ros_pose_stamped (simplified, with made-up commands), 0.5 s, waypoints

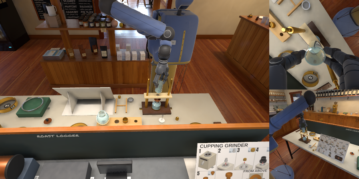R 635 -257 1085, 0 0 -100, -72 69 0, 46, tips 0 -34 176, 15 35 178, -15 35 178. Base. Camera 1480 -507 1763, -76 6 -65, 7 100 1
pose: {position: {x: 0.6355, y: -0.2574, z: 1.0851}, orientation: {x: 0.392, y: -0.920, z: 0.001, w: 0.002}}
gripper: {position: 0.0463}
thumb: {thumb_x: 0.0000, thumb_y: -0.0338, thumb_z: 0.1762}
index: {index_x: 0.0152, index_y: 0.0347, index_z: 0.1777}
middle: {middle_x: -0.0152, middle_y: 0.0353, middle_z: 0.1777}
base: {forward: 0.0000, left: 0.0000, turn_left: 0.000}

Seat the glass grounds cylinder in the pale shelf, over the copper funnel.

pose: {position: {x: 0.6345, y: -0.2568, z: 1.0715}, orientation: {x: 0.393, y: -0.920, z: -0.001, w: 0.000}}
gripper: {position: 0.0319}
thumb: {thumb_x: 0.0000, thumb_y: -0.0141, thumb_z: 0.1702}
index: {index_x: 0.0152, index_y: 0.0191, index_z: 0.1738}
middle: {middle_x: -0.0152, middle_y: 0.0196, middle_z: 0.1737}
base: {forward: 0.0000, left: 0.0001, turn_left: 0.000}
